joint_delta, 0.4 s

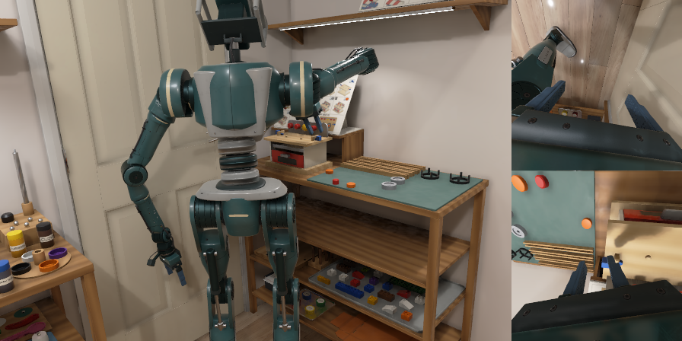R joints 112 48 -120 118 -101 87 -85, 431 -269 1054, 17 -35 -92, 47 85 -24, 38. L joints -10 35 -55 52 -130 10 147, 130 327 514, 14 -14 -98, 72 70 0, 110. Torso joints 491. Base. Camera -1325 -215 1387, 95 12 -28, 11 -99 -6

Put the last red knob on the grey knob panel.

R454568493453682520218500 L498501504504496503502500 T499 B500500500
